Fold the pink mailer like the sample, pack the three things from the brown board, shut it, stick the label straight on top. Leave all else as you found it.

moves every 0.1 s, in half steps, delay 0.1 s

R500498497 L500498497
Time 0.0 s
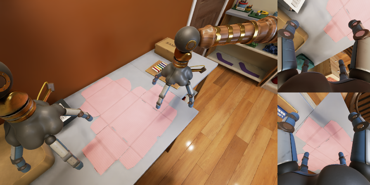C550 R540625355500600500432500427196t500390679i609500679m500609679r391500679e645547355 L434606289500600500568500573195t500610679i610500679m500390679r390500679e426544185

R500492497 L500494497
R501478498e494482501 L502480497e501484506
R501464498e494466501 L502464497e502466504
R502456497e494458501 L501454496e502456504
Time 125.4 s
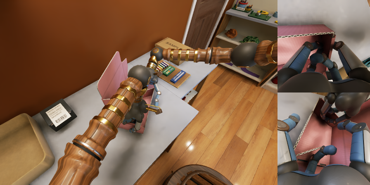C550 R498641359460545420411500545196t500394676i572500679m489635663r526500613e617582370 L487646320482596479553492415013t500520683i513499678m502488678r527500610e464568237

hold
Rr501500500
Rr501500501 Lt500490496r498500506
Rt500520504m508497504
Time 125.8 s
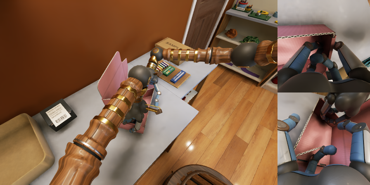C550 R498641359460545420411500545196t500394676i572500679m490635663r526500613e617582370 L487646320482596479553492416013t500520684i513499679m502488678r527500609e464569237

Rt500526504m509492507
Rt500524503m508492507r499500500
Rt500515499r499500499
Rt500517498
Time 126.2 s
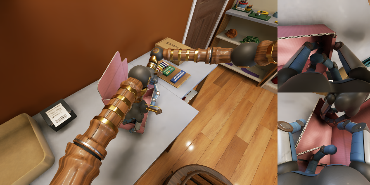C550 R498641359459545420411500545196t500416680i572500679m497635664r526500614e617582370 L487646320482596479553492416013t500520684i513499679m501488678r527500609e464569237

Rt500519498
Rt500522497 L500524497
Rt500525497m502491506r499499500
Rt500527497
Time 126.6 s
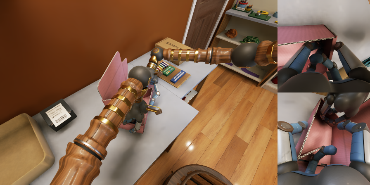C550 R498641359459545420411500546196t500422678i572500679m497637663r526500613e617582370 L487646320481596479553492415014t500521684i513499679m501487678r527500609e464569237

Rt500528497r500499501
hold
hold
L500512497
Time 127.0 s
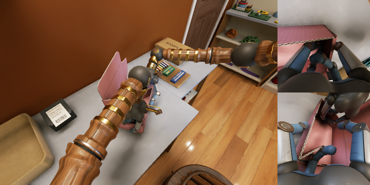C550 R498641358460545420411500545195t500424678i572500679m498639661r525499613e617582370 L487646319482596479553492416014t500521684i513499679m501487678r527500609e464569237

R496502490 L499500496
R497502479503506500500 L489498488501506499500
R499500466503514500500 L480500478501514499500t500490496r498501504e481486474
R500498456501518501500 L474500472503518497500r498501504
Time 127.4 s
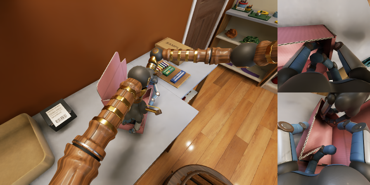C550 R498641357459545421411501546195t500425679i572500679m498639661r526499614e618583370 L486646319481596479551491414014t500520684i513499679m501487678r527500611e463569236

R499500455501518501500 L474500472503518497500
R498502456501518501500 L473500473501518499500r498502505
R497502459501518501500t500501500r500501500e542528475 L473502476501518499500t500490496
R497502459501518501500t500501501r501502499e541526473 L473502479501518499500r498502505
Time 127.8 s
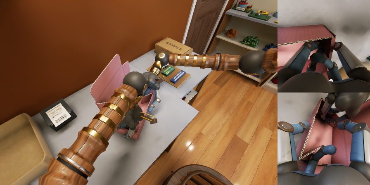C550 R497641350449546427418501557195t500425679i572500679m499639661r526499614e629590364 L481646313479596482539492408014t500520684i513499679m501487678r527500612e459566228

R499500457501518501500t500502501e537528469 L474502478500518500500
R498500456501518501500t500507501r501500500e534528466 L474502478501516499500
R496502455501518501500t500511500r500499500e531526469 L473502479501516499500
R496502455501516501500t500515499 L475502479501518499500
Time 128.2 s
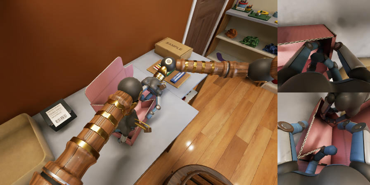C550 R497641343439546435427500569195t500421679i572500679m499635664r526501613e639595358 L475646308477596485526492404014t500521685i513500679m501487678r527501612e456563222

R496502455501516501500 L475502479500518497500
R495502453500518500500 L474502481500518497500
R495502456501516501500t500505499r499500501 L478502482501516499500
R497500470501510501500t500507499 L486502488501510499500
